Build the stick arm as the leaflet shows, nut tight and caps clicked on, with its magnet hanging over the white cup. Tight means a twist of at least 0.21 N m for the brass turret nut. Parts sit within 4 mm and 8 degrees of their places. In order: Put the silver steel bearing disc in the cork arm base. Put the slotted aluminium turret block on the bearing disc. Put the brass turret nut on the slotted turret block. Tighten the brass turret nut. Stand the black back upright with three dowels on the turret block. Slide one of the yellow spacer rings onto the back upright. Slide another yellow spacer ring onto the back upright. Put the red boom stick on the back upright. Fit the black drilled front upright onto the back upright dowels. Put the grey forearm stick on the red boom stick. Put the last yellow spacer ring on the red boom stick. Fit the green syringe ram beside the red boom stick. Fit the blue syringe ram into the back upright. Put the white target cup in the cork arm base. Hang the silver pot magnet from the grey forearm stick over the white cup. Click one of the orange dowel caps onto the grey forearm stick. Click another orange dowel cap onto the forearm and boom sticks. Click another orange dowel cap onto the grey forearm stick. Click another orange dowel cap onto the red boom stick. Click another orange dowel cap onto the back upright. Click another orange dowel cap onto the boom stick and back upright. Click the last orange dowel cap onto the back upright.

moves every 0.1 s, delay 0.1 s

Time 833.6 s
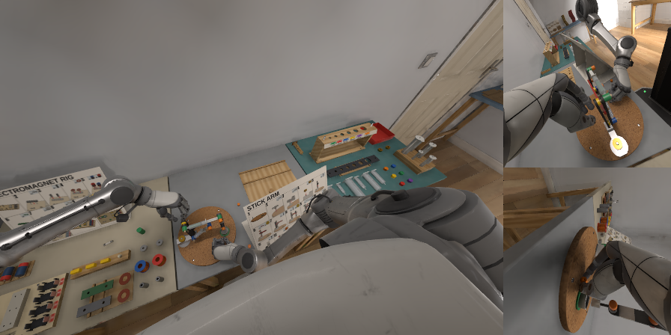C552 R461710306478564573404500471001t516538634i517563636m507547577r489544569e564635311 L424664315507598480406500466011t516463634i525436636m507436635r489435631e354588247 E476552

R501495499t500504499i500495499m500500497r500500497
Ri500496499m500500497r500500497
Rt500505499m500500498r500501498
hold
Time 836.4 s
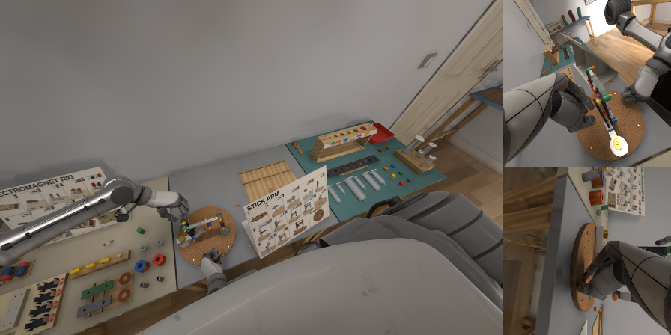C552 R460710291528571565408500540004t516536635i517564636m507548572r489545564e548649275 L424664315507598480406500466011t516463634i525436636m507436635r489435631e354588248 E476552

Rt500499500i500502500
Rt500497500i500505500
Rt499493500i499509500m500500502r500499502
Rt499495500i499510500m500498504r500499505
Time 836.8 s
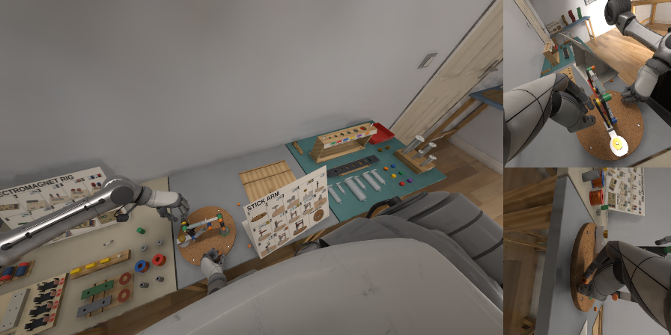C552 R460710291528571565408500540008t516533635i517567635m507548573r489545564e548649275 L424664315507598480406500466011t516463634i525436636m507436635r489435631e354588248 E476552

Rt500498500m500498504r500499506
Rm500499504
Rr500500503
R501499499i500500499m500500502
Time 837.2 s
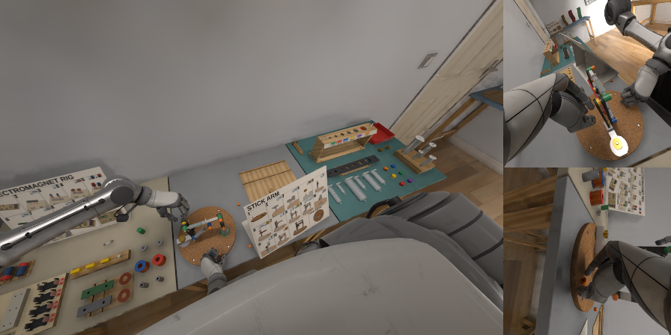C552 R460710291528571565408500540013t515531635i516574636m507546577r489544570e548649275 L424664315507598480406500466011t516463634i525436636m507436635r489435631e354588248 E476552

R501495499i500499500m500501502
R501491499i500497500
R501490500e501499505
R501491500499500501500i500497500e502499506
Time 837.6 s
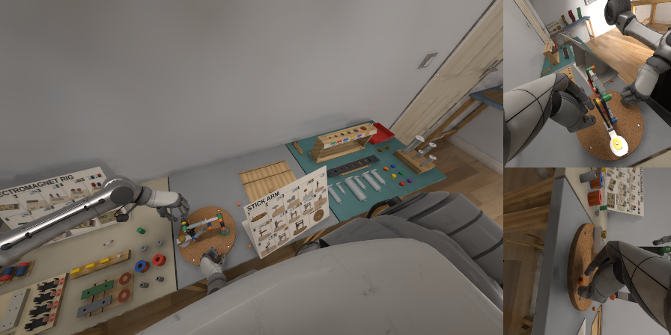C552 R460708291528571564408500540013t515531635i516573635m507547579r489544571e549649275 L424664315507598480406500466011t516463634i525436636m507436635r489435631e354588248 E476552

R502493501493500503500i500498500
R503495502487500505500
R502496503484500507500
R502496503483500508500
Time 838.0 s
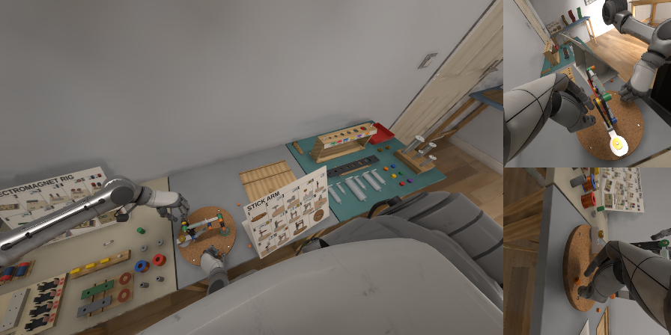C552 R460706291523582552408501540012t515531635i516571636m507547580r489544571e555648279 L424664315507598480406500466011t516463634i525436636m507436635r489435631e354588248 E476552

R503496503483500508500
R503497503484500507500
R502497503484500507500e516495515
R502497503483500508500
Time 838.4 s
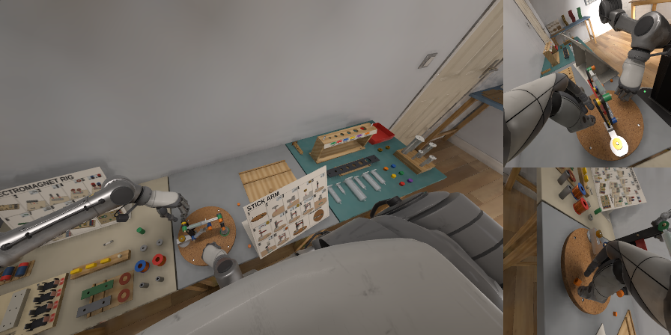C552 R460705292513594530408500540012t515531635i516571636m507547580r489544571e562647283 L424664315507598480406500466011t516463634i525436636m507436635r489435631e354588248 E476552

R503498503483500508500
R503498503483500507500
R502498503483500507500
R502498503483500508500
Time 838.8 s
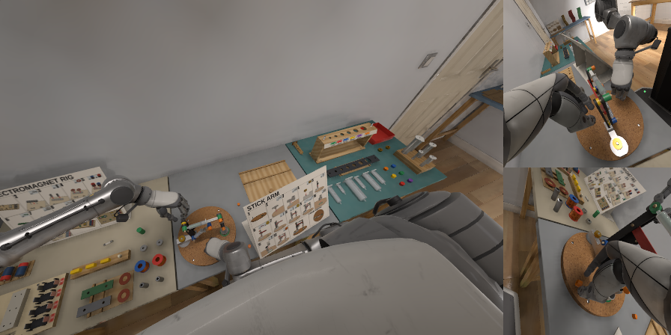C552 R460705292504600508408501539012t515531635i516571636m507547580r489544571e567644287 L424664315507598480406500466011t516463634i525436636m507436635r489435631e354588247 E476552

R503499504483500508500
R503499503484500507500
R502499502490500504500
hold
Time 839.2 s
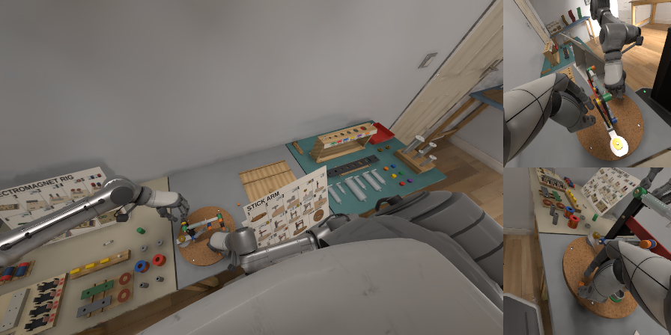C552 R461705293494599485408500539012t515531635i516571636m507547580r489544571e573641294 L424664315507598480406500466011t516463634i525436636m507436635r489435631e354588247 E476552

hold
hold
R501504499501498500500
R502509500502495500500
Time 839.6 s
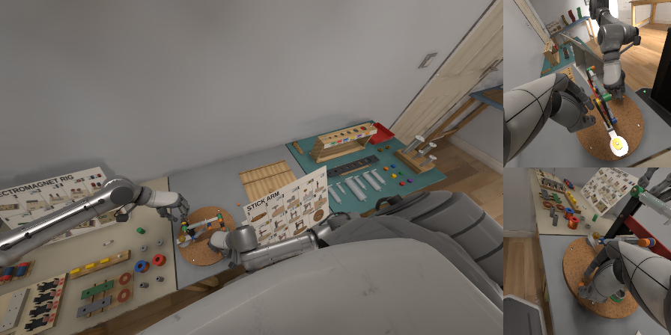C552 R461705293494598484408500539012t515531635i516571636m507547580r489544571e574640295 L424664315507598480406500466011t516463634i525436636m507436635r489435631e354588247 E476552

R502510501501495500500
R501508501501497500500
R500506500
R501505499e498499503
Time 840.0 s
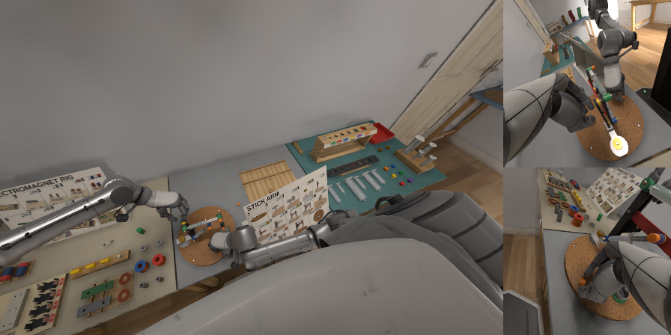C552 R461709293495599485406500533012t515531635i516571636m507547580r489544571e573640296 L424664315507598480406500466011t516463634i525436636m507436635r489435631e354588247 E476552

Re499499504
R501501499
hold
Rt501502500i500498500
Rt501506500i500495500
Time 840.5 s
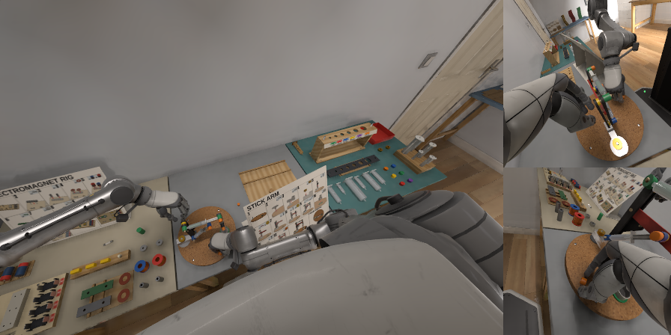C552 R461710293495599486406500534012t515531635i516571636m507547580r489544571e573640297 L424664315507598480406500466011t516463634i525436636m507436635r489435631e354588247 E476552

Ri500495500
Rt501507500i500494500
Rt501507499i501494500
Rt501507499i501494500
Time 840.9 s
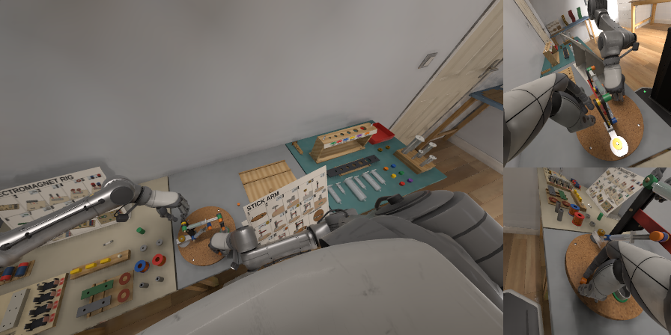C552 R461709293495599485406500534005t516534635i517565636m507547580r489544571e572640297 L424664315507598480406500466011t516463634i525436636m507436635r489435631e354588247 E476552

Rt501504499i501497500
Rt501507498i501495498r500500499
Rt501511496i501491496m500500497r500500497
Rt501511497
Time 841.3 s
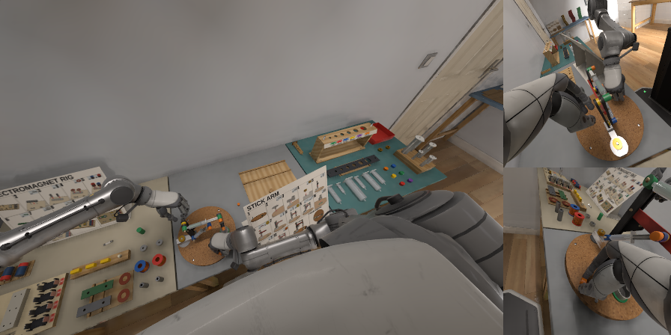C552 R461710293495599485406500534003t516536635i518563636m507547580r489544571e573640297 L424664315507598480406500466011t516463634i525436636m507436635r489435631e354588247 E476552

Rt501511497i501491497m500500496r500500497
Rt501511497m500500497r500500497
R501499499t501511497m500500497r500500497
Rt501511497m500500497r500500497
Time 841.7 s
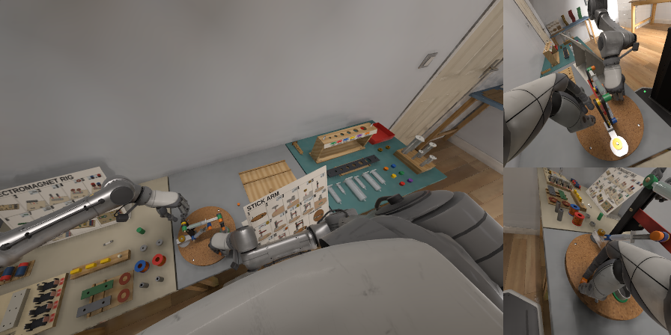C552 R461710293495599485406500534002t516537634i517562635m507547575r489544567e573640297 L424664315507598480406500466011t516463634i525436636m507436635r489435631e354588247 E476552

R500498500
R500496500t501510497m500500497r500501497
R501494499
R501495499t501510497m500500497r500501497
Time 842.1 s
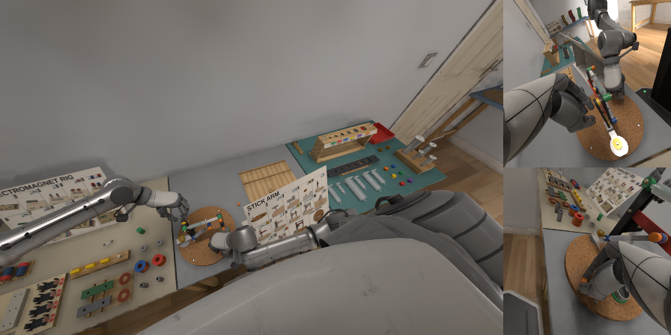C552 R461709293495599485406500534002t516537634i517563635m507548572r489544563e573640297 L424664315507598480406500466011t516463634i525436636m507436635r489435631e354588247 E476552

hold
Rt501510497m500501497r500501498
hold
Rt501509497r500502499
R501499499504499499500
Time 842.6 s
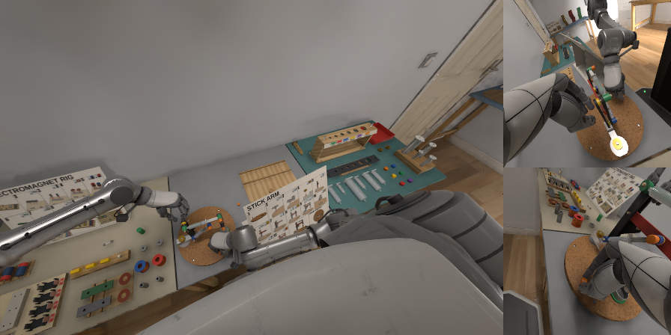C552 R461708293495599485406500534002t516537634i517563635m507549568r489546560e573640298 L424664315507598480406500466011t516463634i525436636m507436635r489435631e354588247 E476552

R500499498507498498500
R500498496510498497500
R500498496512498496500
R499499497513498496500
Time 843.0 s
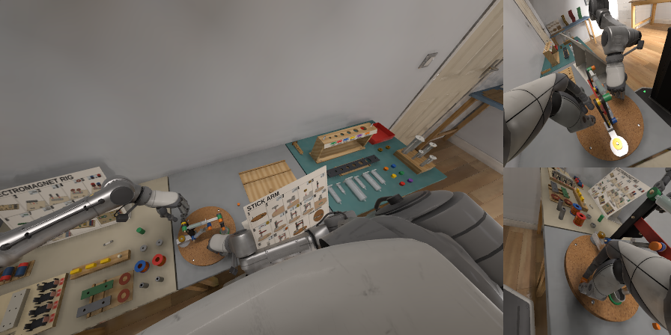C552 R461707292499600499405500531002t516537634i517563635m507549568r489547560e571641295 L424664315507598480406500466011t516463634i525436636m507436635r489435631e354588247 E476552

R499500496514498496500t501509498
R499499495515497496500
R500499496516497495500
R500500496517497495500
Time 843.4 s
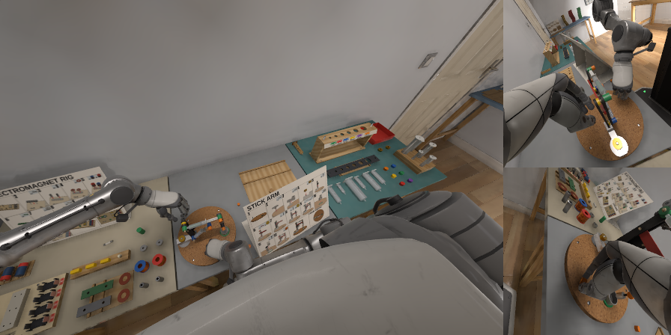C552 R460707292505598521404500527003t516537634i517563635m507549568r489547560e567644290 L424664315507598480406500466011t516463634i525436636m507436635r489435631e354588247 E476552

R500500496517497496500e488504492
R499500495518497496500e487504492
R499501495518497496500
R500501495518497496500
